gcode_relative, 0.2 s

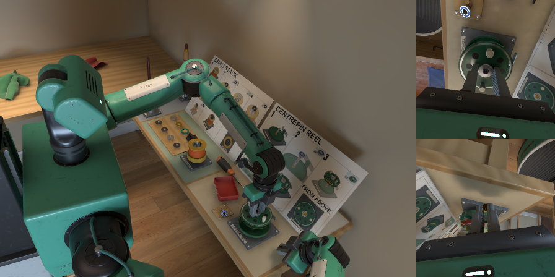R 576 -223 49, -9 64 -77, -86 -44 -27, 8. L 552 -94 96, 0 0 -100, 99 15 0, 27. Base. Camera 85 -654 949, 34 70 -63, 92 -39 6

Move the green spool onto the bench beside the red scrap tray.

T1 G91 G1 X0.0 Y0.0 Z0.0 A0.0 B0.0 C0.0 S0.0
T2 G91 G1 X-3.3 Y7.3 Z18.9 A0.0 B0.0 C0.0 S0.3
